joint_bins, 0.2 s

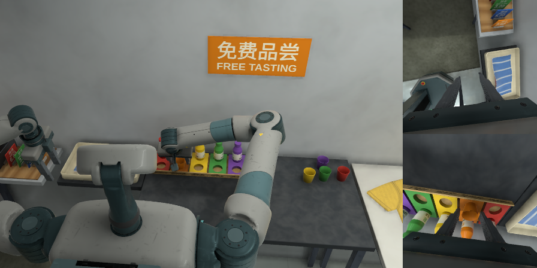R joints 96 17 -107 107 -121 76 -83, 659 -15 50, 50 0 -87, 0 100 0, 59. L joints 98 79 -78 134 96 -97 -35, 438 400 189, 18 0 -98, 98 -1 18, 59. Torso joints 623. Base. Camera -409 -211 1076, 77 7 -63, 8 -100 -1

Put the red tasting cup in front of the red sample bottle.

130 128 129 130 130 130 129 118 128 128 128 128 128 128 128 117 128 128 128 128
